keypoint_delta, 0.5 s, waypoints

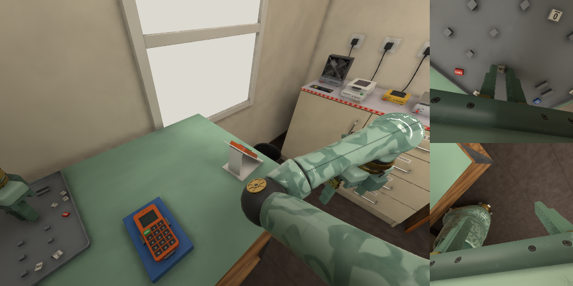R 354 414 280, 0 100 0, 97 0 23, 110. L -485 431 228, 0 100 0, -99 0 12, 17. Base. Camera 462, 0 63 77, 100 0 0

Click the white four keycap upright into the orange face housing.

R500500500 L502510500499501500499501500 B500500500
